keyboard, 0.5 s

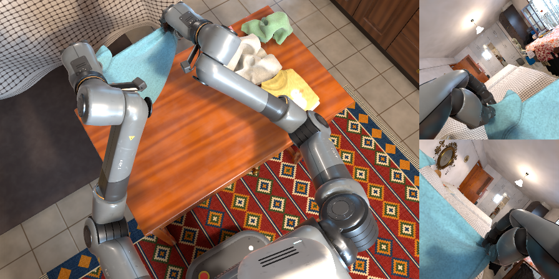R -114 759 611, -32 86 39, -56 -51 65, 0, tips 16 50 119, 24 55 124, 6 56 124, -13 52 121. L -291 690 462, -25 86 44, 44 51 -74, 0, tips 17 -44 121, 24 -57 125, 6 -55 124, -13 -51 121. Base. Camera 1834, -1 93 36, 100 1 0

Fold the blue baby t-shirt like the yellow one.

R> d23 f30 s25 L> d22 f30 s26
